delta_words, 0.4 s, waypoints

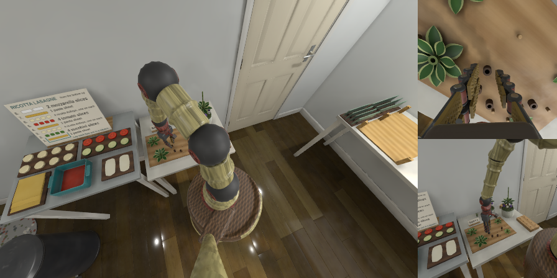R -277 899 495, 0 100 0, 51 0 86, 28. Base. Camera 959, 0 86 51, 100 0 0

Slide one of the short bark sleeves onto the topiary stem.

R down 24 tipaway 0 close 4 B500500500
